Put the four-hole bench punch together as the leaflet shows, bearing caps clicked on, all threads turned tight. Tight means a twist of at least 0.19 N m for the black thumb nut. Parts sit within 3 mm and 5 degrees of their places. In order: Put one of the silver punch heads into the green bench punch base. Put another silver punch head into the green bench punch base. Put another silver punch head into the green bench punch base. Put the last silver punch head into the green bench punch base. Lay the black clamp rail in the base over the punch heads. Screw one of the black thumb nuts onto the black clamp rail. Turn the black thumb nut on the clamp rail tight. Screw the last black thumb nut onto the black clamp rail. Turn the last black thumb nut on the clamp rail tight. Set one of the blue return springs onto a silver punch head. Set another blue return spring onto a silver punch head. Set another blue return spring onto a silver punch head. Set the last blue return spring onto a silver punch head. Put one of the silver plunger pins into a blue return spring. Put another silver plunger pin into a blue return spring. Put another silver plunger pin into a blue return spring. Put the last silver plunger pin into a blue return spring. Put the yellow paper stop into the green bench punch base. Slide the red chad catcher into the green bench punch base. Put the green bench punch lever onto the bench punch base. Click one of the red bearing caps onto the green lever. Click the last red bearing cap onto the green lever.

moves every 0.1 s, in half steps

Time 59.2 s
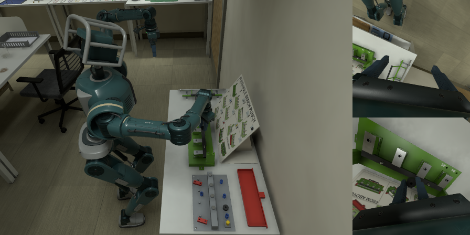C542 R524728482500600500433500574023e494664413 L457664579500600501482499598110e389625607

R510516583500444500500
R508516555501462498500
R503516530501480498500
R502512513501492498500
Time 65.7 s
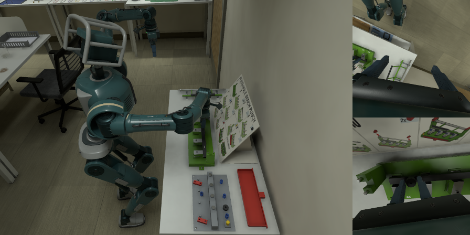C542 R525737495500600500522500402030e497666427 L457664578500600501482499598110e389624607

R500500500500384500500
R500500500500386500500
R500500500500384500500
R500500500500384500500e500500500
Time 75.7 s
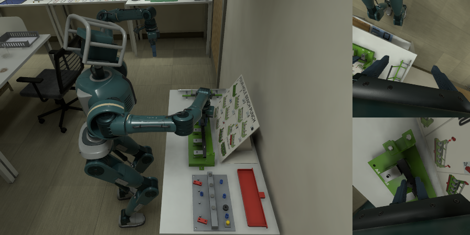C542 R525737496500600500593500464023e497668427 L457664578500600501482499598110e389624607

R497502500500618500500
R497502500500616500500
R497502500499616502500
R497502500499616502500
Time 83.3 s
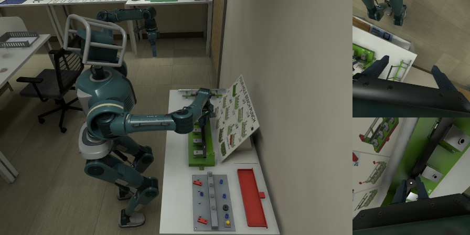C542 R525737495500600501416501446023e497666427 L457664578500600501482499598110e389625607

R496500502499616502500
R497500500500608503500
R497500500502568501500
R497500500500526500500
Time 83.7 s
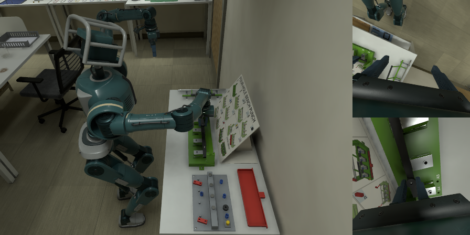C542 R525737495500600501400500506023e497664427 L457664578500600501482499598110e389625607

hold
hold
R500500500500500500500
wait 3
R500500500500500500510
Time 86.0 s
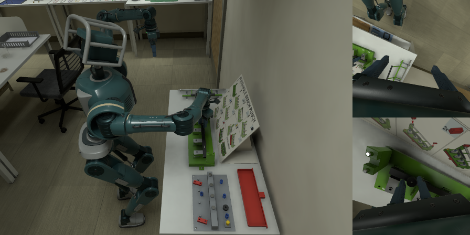C542 R525738496500600500570500429030e497668427 L457664578500600501482499598110e389625607

R500500500500382500500
R500500500502384501500
R500502500502384501500
R500500500500382500500
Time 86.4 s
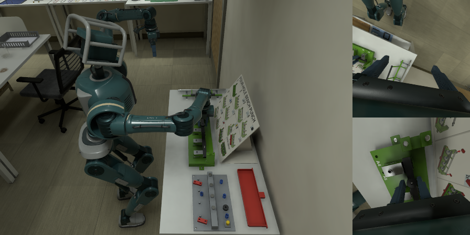C542 R525738496500600500600500509030e497669427 L457664578500600501482499598110e389624607

R500498500501384498500
R500500500500384500500
R500500500500384500500
R500500500500384500500
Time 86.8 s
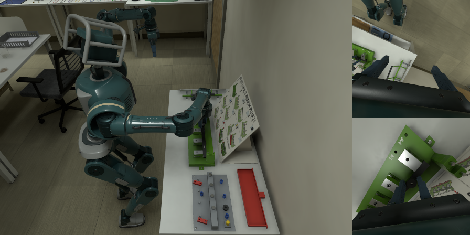C542 R525737496500600500557500582030e497670426 L457664579500600501482499598110e389624607

R500500500500382500500
R500500500500382500500e502498501
R500500500500382500500
R500500500500382500500
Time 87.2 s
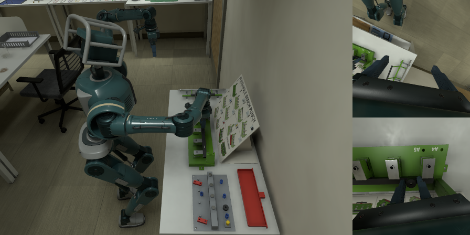C542 R525737496500600500472500596030e497670426 L457664579500600501482499598110e389625607

R500500500500384500500
R500500500500386500483
R500500500500422500500
R500500500500468500500
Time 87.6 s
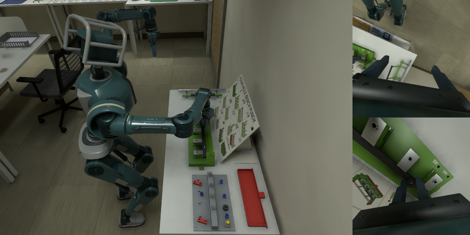C542 R525737495501600500418500557024e497671426 L457664578500600501482499598110e389624607

hold
R499500502502502501500
R499500502502540501500
R499500502500588500500
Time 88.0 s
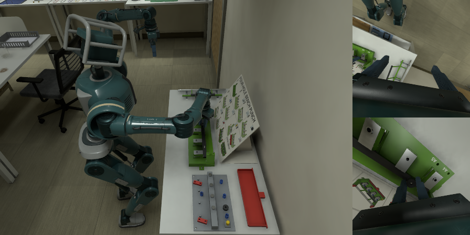C542 R525737495500600500431500573024e497671426 L457664578500600501482499598110e389624607

R499500502499612502500e502492504
R499500502499616502500
R499500502500616500500
R499500502500618500500
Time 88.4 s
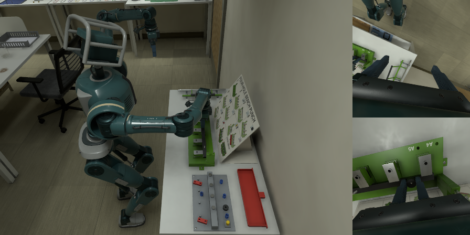C542 R525737496500600500512500599024e497670426 L457664578500600501482499598110e389625607

R499500502500618500500
R500500500500616500500
R500500500500616500500
R498500499500618500500e500492503
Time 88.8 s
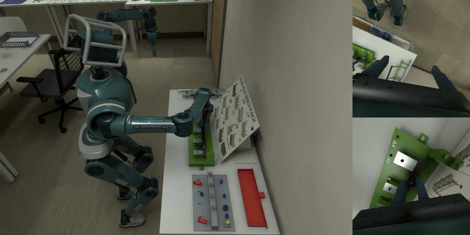C542 R525738496500600501584500554024e497670426 L457664579500600501482499598110e389625607

R498500499500618500500
R498500499500616500500
R498500499499616502500
R497500500499618502500
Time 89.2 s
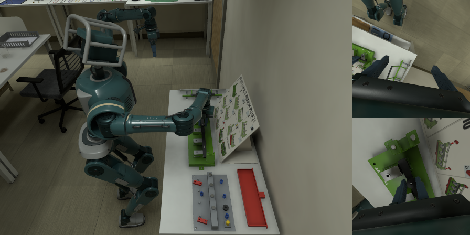C542 R525738496500600501595500469024e497669427 L457664579500600501482499598110e389625607

R496500499499618502500
R496500499500616500500e500492500
R497500500500592500500
R497500500502562501500
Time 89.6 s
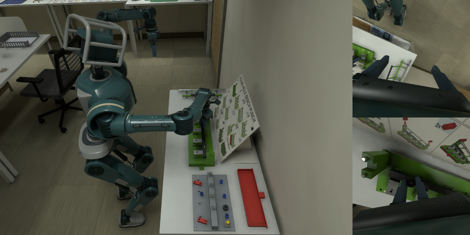C542 R525738496501600500549500413022e497668427 L457664578500600501482499598110e389624607

R497500500500544503500
R497500500499540502500
R497500500500540500500
R500500500500492500500
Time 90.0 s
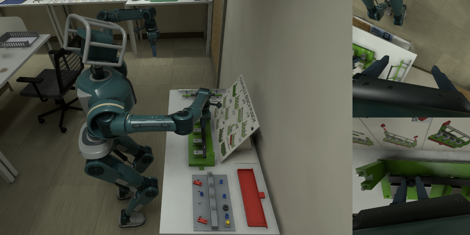C542 R525738496500600500525500403022e497668427 L457664578500600501482499598110e389624607

hold
hold
hold
hold
R500500500500520500500
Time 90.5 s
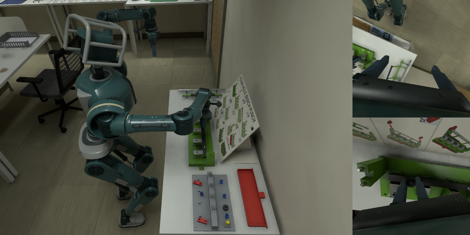C542 R525738496500600500533500406022e497668427 L457664578500600501482499598110e389624607

R500500500500544500500
R500500500500556500500
R500500500500554500500
R500500500500536500500
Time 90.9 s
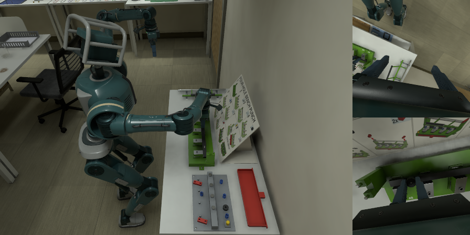C542 R525738496500600500498500400022e497668427 L457664578500600501482499598110e389624607

hold
hold
hold
R500500500500502500510
R500500500500502500508
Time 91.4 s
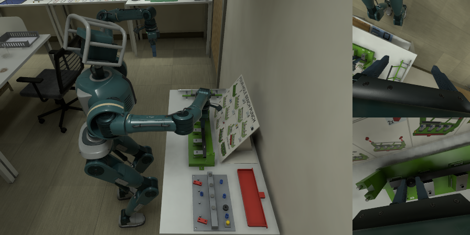C542 R525738496500600500495500400026e497668427 L457664578500600501482499598110e389624607

hold
hold
R500490500
R500472500
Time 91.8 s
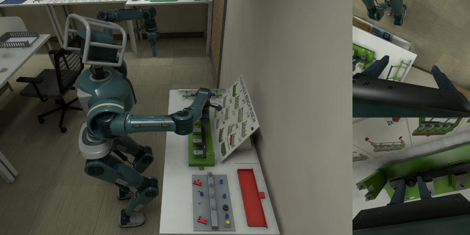C542 R525737496500600500495500400030e497667427 L457664578500600501482499598110e389624607

R502466480
R506474444
R510480413500500500503
R512478399
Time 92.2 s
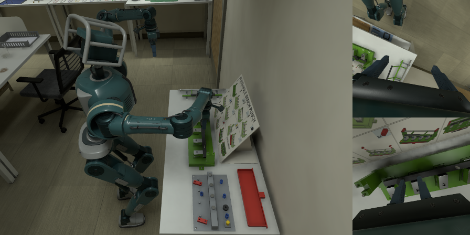C542 R527731485501600500495500400030e495664416 L457664579500600501482499598110e389624607

R512476396
R512476393e468484416
R512476393e464486420
R512476393e461492426
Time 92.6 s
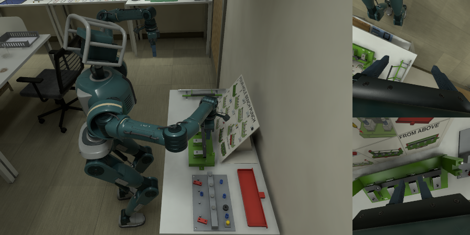C542 R529725461501600501495501400033e488661398 L457664578500600501482500598110e389624607

R510480394499498502500e460494433
R513484391
R513490391
R513498391
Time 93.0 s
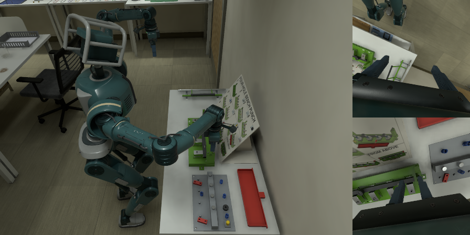C542 R532722438500600501496501400033e479661384 L457664579500600501482499598110e389624608

R511508390
R510522394
R512532396
R512534399
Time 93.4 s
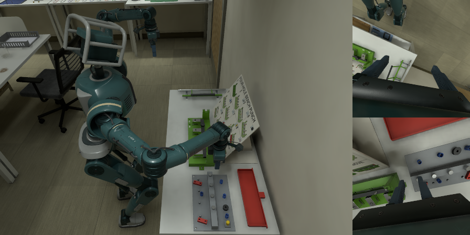C542 R535726415500600501496501400033e471664374 L457664578500600501482499598110e389624608

R512536396
R512536396498498499500
R512536396e482508487
R512534399e487506491
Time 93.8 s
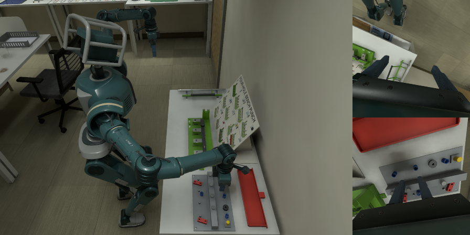C542 R537734392500600500496500400033e466667370 L457664578500600501482499598110e389624607

R509528412e494508495
R506520436
R505512461
R503506481
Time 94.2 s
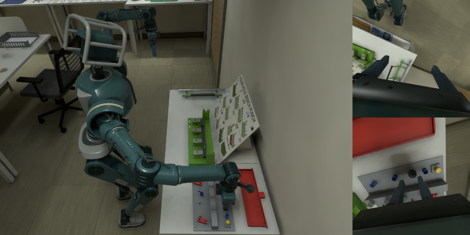C542 R539738377501600500496500400033e465669369 L457664578500600501482499598110e389624607

R502502494
hold
R500500500
hold
hold
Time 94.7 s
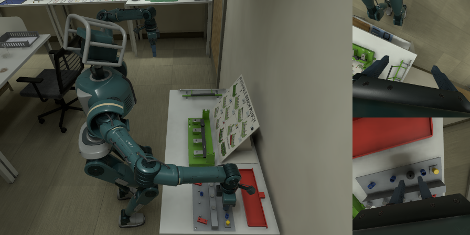C542 R539739376501600500496500400033e465669369 L457664578500600501482499598110e389624607

R504518501500498500500
R509536502
R506538502500498500500
R502528501
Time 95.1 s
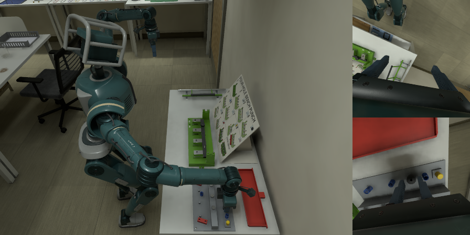C542 R540745376500600500498500400033e467671371 L458664578500600501482499598110e389624607

R500518500
R500512500500500500482
hold
hold
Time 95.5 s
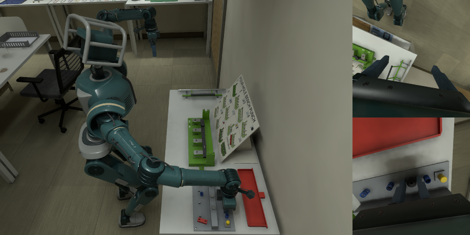C542 R540747377501600500498500400024e468672371 L457664578500600501482499598110e389624607

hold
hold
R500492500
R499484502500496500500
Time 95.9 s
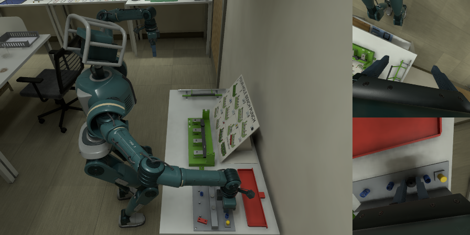C542 R540747377501600500498500400024e467672371 L457664578500600501482499598110e389624607

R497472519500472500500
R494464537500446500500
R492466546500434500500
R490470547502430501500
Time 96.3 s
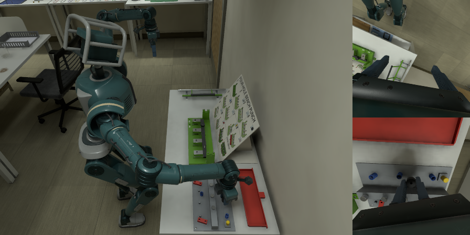C542 R539740383501600500531499405024e466670370 L457664579500600501482499598110e389624607

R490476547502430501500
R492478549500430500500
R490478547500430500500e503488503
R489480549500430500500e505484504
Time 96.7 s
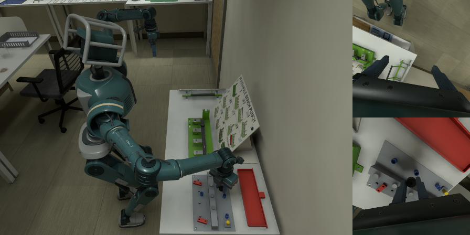C542 R537735393501600500575499434024e466668370 L457664578500600501482499598110e389624607

R490480550500430500500e505490504
R492482549502430501500
R492480546502430501500
R490480547500430500500
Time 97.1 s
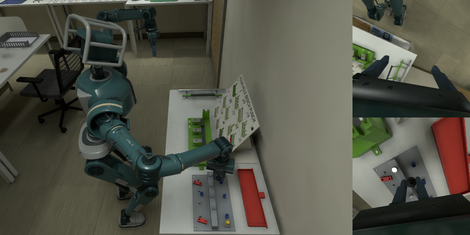C542 R535731404501600501598499482024e467666371 L457664578500600501482499598110e389624607

R492480549500430500500
R490482547499430502500
R490480547500428500500
R492480549500430500500e515490513
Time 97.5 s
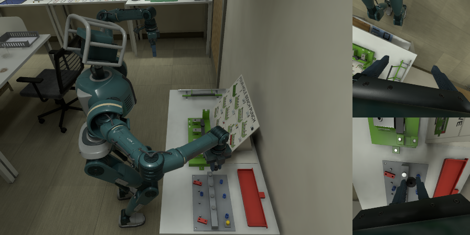C542 R533726414501600500594499535024e469665373 L457664578500600501482499598110e389624607

R490480547500430500500e517488515
R490482547502430501500e515490513
R490484547502430501500e515490516
R490486547500430500500
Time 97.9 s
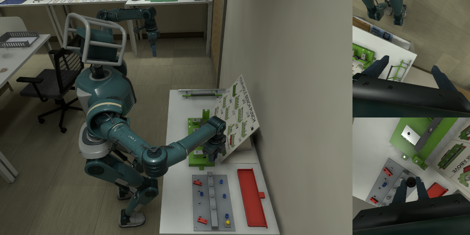C542 R530722425500600501563499578024e472663376 L457664578500600501482499598110e389624608

R492488549500430500500
R492490549500430500500
R490498547500430500500
R490502547500430500500
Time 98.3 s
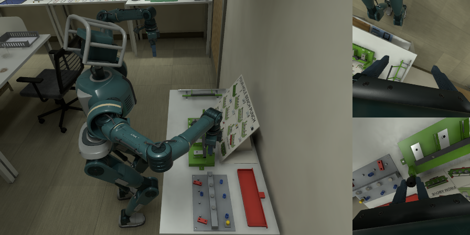C542 R528720435501600500514500599024e476662380 L457664578500600501482499598110e389625607

R490506547500430500500
R490510547500430500500
R492518546500430500500e522498527
R492528546500430500500
